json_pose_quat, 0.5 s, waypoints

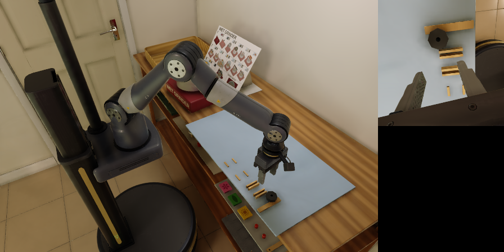R 416 -450 103, 0 0 -100, -99 -17 0, 51. Base. Camera -44 -858 841, 31 70 -65, 89 -46 -7
{"arm": {"position": [0.416, -0.450, 0.103], "rotation": [0.001, 0.766, -0.643, -0.002], "gripper": 0.051}, "base": [0.000, 0.000, 0.000]}

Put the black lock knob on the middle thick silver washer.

{"arm": {"position": [0.415, -0.488, 0.079], "rotation": [0.001, 0.814, -0.580, 0.000]}, "base": [0.000, 0.000, -0.001]}
